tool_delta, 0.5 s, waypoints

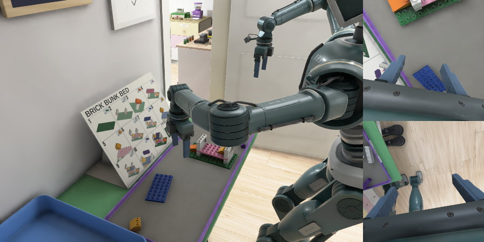R 363 445 1265, 0 100 0, 50 0 86, 110. L -9 572 825, 1 100 1, 47 0 -88, 71. Base. Camera 675, 0 49 87, 100 1 0

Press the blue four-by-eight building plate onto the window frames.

R500500500 L438528515500499432500 B500500500
